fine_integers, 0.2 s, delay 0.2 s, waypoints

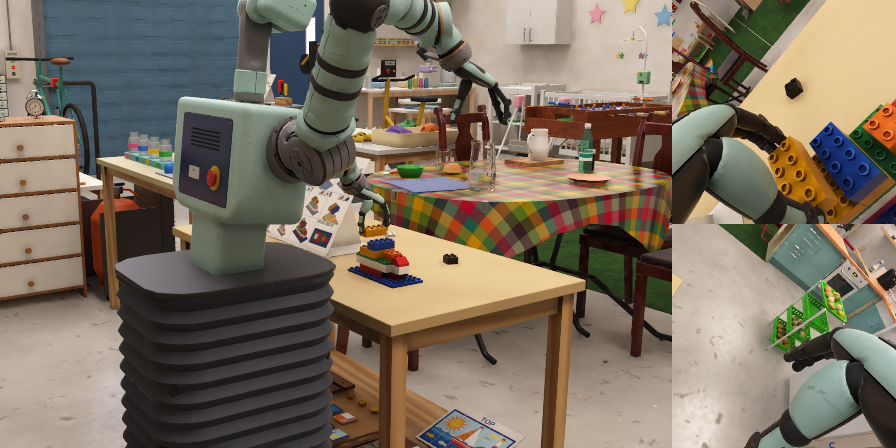R 372 -311 434, 0 0 -100, 91 -42 0, 81, tips 13 -10 103, 18 89 104, 3 90 105. L 476 169 118, 0 1 -100, -100 1 0, 58, tips 12 -3 105, 18 -74 105, 4 -74 105. Base. Camera -724 -1472 563, 54 82 -21, 83 -55 0
37170,-31109,43381,26506,16859,-17,8060,1264,-1038,10329,1779,8901,10427,341,8964,10527,47625,16942,11768,-22065,22269,144,5825,1223,-308,10466,1759,-7368,10539,378,-7417,10498,0,0,0

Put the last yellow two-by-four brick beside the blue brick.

37132,-31162,43381,26510,16913,27,8060,1258,-1031,10331,1785,8895,10429,337,8960,10529,47672,16845,10716,-22171,22232,3,4382,1286,-2495,10351,1732,-6123,10466,392,-6722,10453,27,43,-12
